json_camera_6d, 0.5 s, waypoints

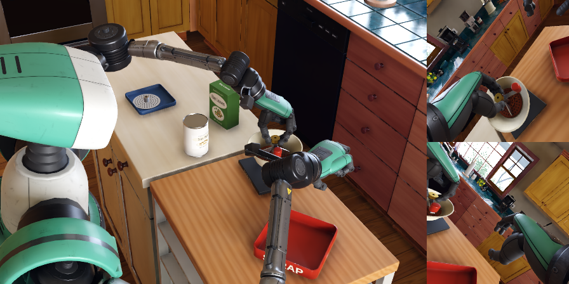R 249 69 1147, 37 52 77, 60 -77 23, 44, tips 15 17 124, 24 76 125, 6 76 125, -10 40 66, -21 39 60. L 153 -8 1340, 0 79 62, -100 3 -4, 15, tips 15 -32 124, 23 -61 125, 6 -62 125, -10 -43 56, -22 -42 51. Base. Camera 922, 0 -79 -61
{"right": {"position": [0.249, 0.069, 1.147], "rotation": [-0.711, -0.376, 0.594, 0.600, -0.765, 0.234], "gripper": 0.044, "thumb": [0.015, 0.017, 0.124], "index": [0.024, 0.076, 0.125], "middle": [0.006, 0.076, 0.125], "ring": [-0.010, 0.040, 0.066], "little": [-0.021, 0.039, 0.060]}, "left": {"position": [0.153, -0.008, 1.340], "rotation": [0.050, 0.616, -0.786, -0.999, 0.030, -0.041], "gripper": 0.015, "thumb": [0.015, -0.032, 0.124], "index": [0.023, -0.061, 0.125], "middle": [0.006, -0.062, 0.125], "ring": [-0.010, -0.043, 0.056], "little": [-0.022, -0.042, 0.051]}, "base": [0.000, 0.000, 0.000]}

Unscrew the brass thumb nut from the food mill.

{"right": {"position": [0.249, 0.069, 1.147], "rotation": [-0.711, -0.376, 0.594, 0.600, -0.765, 0.234], "gripper": 0.044, "thumb": [0.015, 0.017, 0.124], "index": [0.024, 0.076, 0.125], "middle": [0.006, 0.076, 0.125], "ring": [-0.010, 0.040, 0.066], "little": [-0.021, 0.039, 0.060]}, "left": {"position": [0.154, -0.010, 1.342], "rotation": [0.910, 0.259, -0.322, -0.414, 0.556, -0.721], "gripper": 0.001, "thumb": [0.017, -0.049, 0.118], "index": [0.022, -0.052, 0.122], "middle": [0.006, -0.052, 0.120], "ring": [-0.011, -0.042, 0.056], "little": [-0.021, -0.041, 0.052]}, "base": [0.000, 0.000, 0.000]}
